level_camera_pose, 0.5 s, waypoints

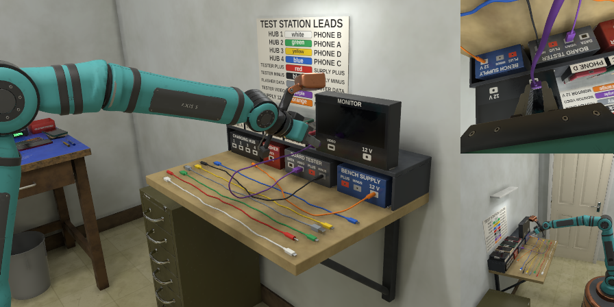R 195 377 1138, 67 56 49, -59 0 81, 19. Camera 535, -2 33 94, 100 7 0
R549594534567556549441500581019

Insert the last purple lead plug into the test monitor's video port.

R556599536567555549441500581000
